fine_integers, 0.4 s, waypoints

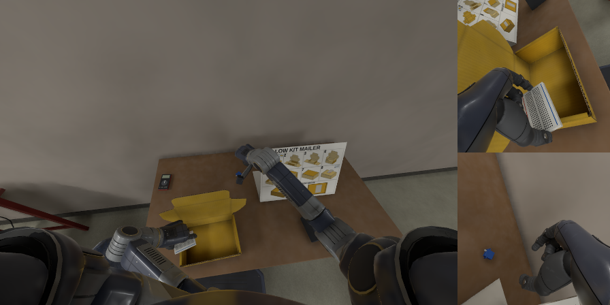R 520 -78 216, 26 -22 -94, 74 67 5, 29, tips 15 17 124, 15 77 125, 6 43 75, -10 40 66, -22 39 60. L 207 177 119, -1 1 -100, -41 91 1, 52, tips 15 -2 125, 15 -93 126, 6 -45 63, -10 -43 56, -22 -42 51. Base. Head 0 52. Camera 108 -1 809, 62 0 -78, 0 -100 0
52011,-7813,21604,11404,25565,-1369,2852,1517,1657,12424,1510,7677,12502,614,4340,7470,-993,3980,6628,-2158,3909,6014,20659,17740,11932,6575,-30685,-141,5202,1540,-201,12454,1523,-9307,12643,644,-4498,6271,-971,-4325,5577,-2211,-4207,5108,0,0,0,-11,8994

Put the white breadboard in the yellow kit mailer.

55483,-6390,12493,9780,25628,-2036,2853,1531,1641,12424,1503,7680,12499,614,4340,7410,-934,3991,6579,-2118,3980,5961,21888,11552,6912,3410,-31229,23,3651,1713,-4225,11857,1793,-5284,12245,646,-4500,6264,-982,-4258,5598,-2152,-4128,5114,-7,10,2,-8,8994
